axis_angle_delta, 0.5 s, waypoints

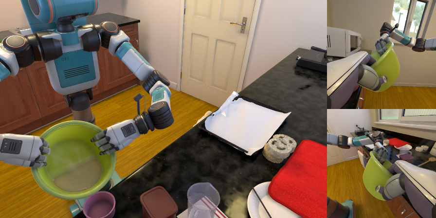R 494 -254 176, -50 36 -79, 62 78 -3, 0, tips 15 38 122, 20 55 121, 5 49 122, -12 50 119, -28 66 108. L 514 -99 143, -62 -53 -58, -42 85 -32, 1, tips 16 -40 122, 21 -61 122, 4 -52 122, -12 -50 118, -28 -66 108. Camera 1093 -273 640, -66 50 -55, 60 80 1

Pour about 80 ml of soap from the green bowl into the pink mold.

right position: 0.3 -0.4 0.3; rotation: 0.47 -0.37 -0.80 4.2; thumb: 1.0 4.0 -2.7; index: 0.0 -1.1 -0.4; middle: 0.0 -0.7 -0.4; ring: 0.1 -0.4 -0.2; little: -0.5 -0.3 0.0
left position: 0.4 0.3 0.0; rotation: -0.59 0.10 0.80 3.5; gripper: 0.0; thumb: 0.4 -3.7 -2.3; index: -0.1 1.5 -0.4; middle: 0.0 0.2 -0.1; ring: 0.1 0.4 -0.2; little: -0.3 0.4 0.0
